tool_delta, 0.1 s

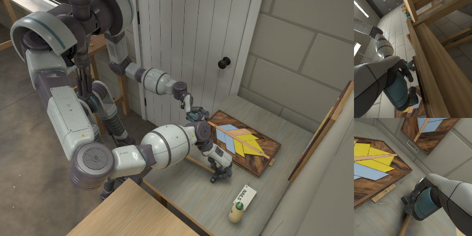R 215 1016 632, -1 100 -8, 90 -3 -43, 14, tips 35 41 152, 32 76 154, 7 73 154. L 186 991 931, 88 7 -47, 45 19 87, 6, tips 24 -39 134, 27 -77 135, 9 -54 93. Base. Camera 1897, 2 73 69, 100 -3 0

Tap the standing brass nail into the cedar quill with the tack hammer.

R500500502499500500487t500499500i499500500m500501500 L500500500500500500499t500500500i500500500m500500499 B500500500
